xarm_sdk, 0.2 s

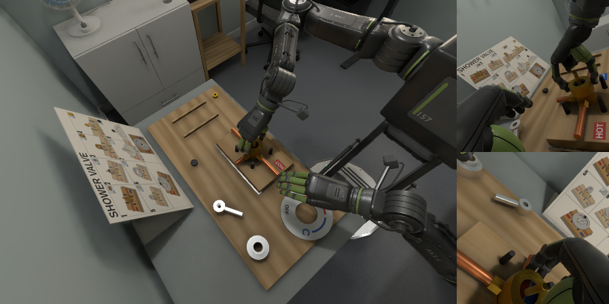R 466 -315 97, -1 -1 -100, 99 10 -1, 48, tips 15 14 124, 24 78 125, 6 77 125, -10 43 56, -22 42 51. L 463 -114 148, 8 -44 -89, -56 72 -41, 96, tips 15 12 123, 21 -106 124, 4 -106 125, -13 -107 122, -28 -104 102. Camera 707 -55 720, -22 -41 -88, -81 58 -7
right.set_servo_cartesian([466.4, -314.6, 96.7, -179.4, 0.3, 95.9])
right.set_gripper_position(428)
right.move_thumb(15.2, 14.3, 124.4)
right.move_index(24.0, 78.1, 125.3)
right.move_middle(6.0, 77.1, 125.3)
right.move_ring(-9.8, 43.1, 56.2)
right.move_little(-21.8, 41.7, 50.9)
left.set_servo_cartesian([463.2, -114.3, 148.1, -155.6, -10.8, -147.1])
left.set_gripper_position(850)
left.move_thumb(15.0, 12.0, 123.1)
left.move_index(21.1, -105.7, 124.2)
left.move_middle(4.0, -106.2, 125.3)
left.move_ring(-12.6, -106.9, 121.5)
left.move_little(-28.1, -104.4, 102.2)

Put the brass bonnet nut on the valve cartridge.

right.set_servo_cartesian([464.5, -313.8, 96.4, -179.2, 0.7, 71.4])
right.set_gripper_position(300)
right.move_thumb(18.7, 36.5, 120.4)
right.move_index(22.8, 66.1, 123.8)
right.move_middle(6.0, 63.5, 121.6)
right.move_ring(-10.0, 42.6, 56.0)
right.move_little(-21.5, 41.7, 50.9)
left.set_servo_cartesian([463.1, -114.1, 148.8, -155.5, -10.8, -147.1])
